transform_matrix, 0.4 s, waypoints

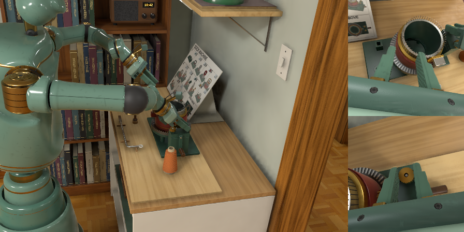R 632 -23 137, 74 2 -67, 3 -100 0, 24. L 530 180 240, 71 -28 -65, -37 -93 0, 35. Base. Camera 282 -1269 882, 20 85 -48, 98 -20 6
right matrix: 0.671 0.027 0.741 0.632 0.016 -1.000 0.022 -0.023 0.741 -0.003 -0.671 0.137; gripper: 0.024
left matrix: 0.602 -0.371 0.707 0.530 -0.243 -0.929 -0.280 0.180 0.761 -0.003 -0.649 0.240; gripper: 0.035
base: 0.000 0.000 0.000

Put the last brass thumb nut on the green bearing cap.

right matrix: 0.671 0.036 0.740 0.633 0.022 -0.999 0.028 -0.024 0.741 -0.003 -0.672 0.137; gripper: 0.038
